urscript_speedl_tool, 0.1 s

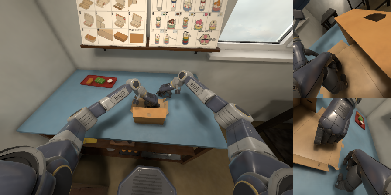R 135 565 509, 7 100 2, -95 6 32, 17, tips 17 24 106, 17 70 108, 6 43 74, -10 40 66, -21 39 59. L 37 575 412, 2 100 0, -100 2 6, 10, tips 17 -29 107, 18 -65 108, 6 -43 74, -9 -40 65, -21 -39 59. Base. Head 4 48. Camera 574, 0 74 67, 100 0 0

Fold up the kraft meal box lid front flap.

speedl(in_tool([0.002, 0.007, 0.008, 0.00, 0.00, 0.00]), a=5) # right
rq_move(208) # right
set_thumb([0.000, 0.000, 0.000]) # right
set_index([0.000, 0.000, 0.000]) # right
set_middle([0.000, 0.000, 0.000]) # right
set_ring([0.000, 0.000, 0.000]) # right
set_little([0.000, 0.000, 0.000]) # right
speedl(in_tool([-0.001, 0.001, 0.013, -0.01, 0.04, 0.09]), a=5) # left
rq_move(229) # left
set_thumb([0.000, 0.000, 0.000]) # left
set_index([0.000, 0.000, 0.000]) # left
set_middle([0.000, 0.000, 0.000]) # left
set_ring([0.000, 0.000, 0.000]) # left
set_little([0.000, 0.000, 0.000]) # left
set_base([0.000, 0.000, 0.00])
set_head([0.00, 0.00])
